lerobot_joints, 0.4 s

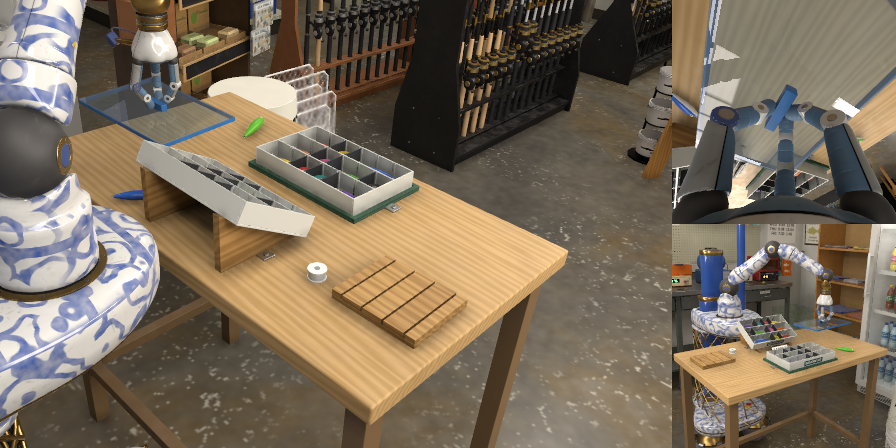R joints -43 43 -3 76 2 61 39, 480 367 110, 0 1 -100, 100 1 0, 7, tips 0 -19 146, 7 5 143, -4 6 146. Torso joints 502. Base. Camera -218 -768 647, 63 56 -53, 69 -72 6
{"j1.pos": -42.7, "j2.pos": 42.7, "j3.pos": -2.8, "j4.pos": 76.1, "j5.pos": 2.4, "j6.pos": 60.9, "j7.pos": 39.1, "grip.pos": 5, "thumb_x.pos": 0.0, "thumb_y.pos": -18.6, "thumb_z.pos": 146.2, "index_x.pos": 7.1, "index_y.pos": 5.4, "index_z.pos": 143.0, "middle_x.pos": -4.1, "middle_y.pos": 5.5, "middle_z.pos": 145.6, "t1.pos": 502.5, "forward.pos": 0.0, "left.pos": 0.0, "turn_left.pos": 0.0}

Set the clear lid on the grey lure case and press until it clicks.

{"j1.pos": -34.8, "j2.pos": 40.4, "j3.pos": -3.1, "j4.pos": 77.4, "j5.pos": 2.6, "j6.pos": 62.0, "j7.pos": 30.8, "grip.pos": 5, "thumb_x.pos": 0.0, "thumb_y.pos": 3.0, "thumb_z.pos": 134.9, "index_x.pos": -10.9, "index_y.pos": -6.6, "index_z.pos": 129.0, "middle_x.pos": 13.9, "middle_y.pos": -14.5, "middle_z.pos": 128.6, "t1.pos": 502.5, "forward.pos": 0.0, "left.pos": -0.1, "turn_left.pos": 0.0}
